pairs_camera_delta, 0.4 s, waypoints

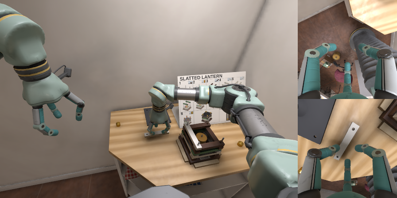R 46 162 689, 0 79 61, 17 60 -78, 44, tips 0 -30 146, 25 15 146, -26 15 146. L -256 64 390, 0 79 61, 93 -22 29, 63, tips 0 40 147, 35 -20 147, -35 -20 147. Base. Camera 606, 0 -79 -61

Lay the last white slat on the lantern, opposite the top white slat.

R: position x=-2 y=+29 z=+28 rotation rx=-0.1 ry=-0.9 rz=-0.6 thumb thumb_x=+0 thumb_y=+0 thumb_z=+0 index index_x=-1 index_y=+0 index_z=+0 middle middle_x=+0 middle_y=+0 middle_z=+0 | L: position x=+0 y=+0 z=+0 grip=+1 thumb thumb_x=+0 thumb_y=+1 thumb_z=+0 index index_x=+0 index_y=+0 index_z=+0 middle middle_x=+0 middle_y=+0 middle_z=+0 | base forward=+0 left=+0 turn_left=+0.0
